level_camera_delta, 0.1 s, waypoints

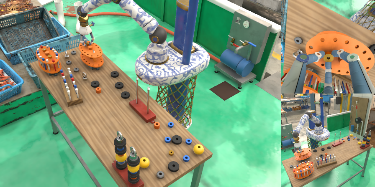R -381 1173 1852, 0 100 0, 48 0 -88, 22, tips 0 -18 146, 18 9 146, -16 10 146. Base. Camera 1326, 1 67 74, 100 -1 0

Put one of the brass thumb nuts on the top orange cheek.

R500500500500504501486t500510496i487493493m512492493 B501500500
